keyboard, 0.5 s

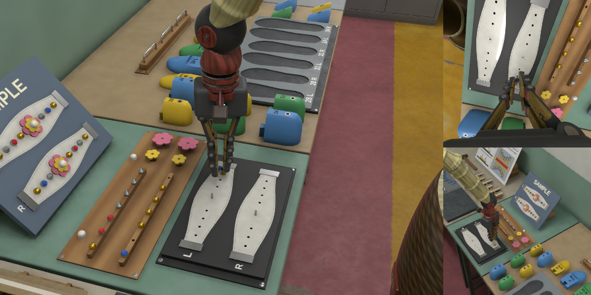R -3 591 710, 0 100 0, -100 0 -3, 9. Camera 651, 0 62 79, 100 0 0

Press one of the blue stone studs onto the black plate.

> f9 x9
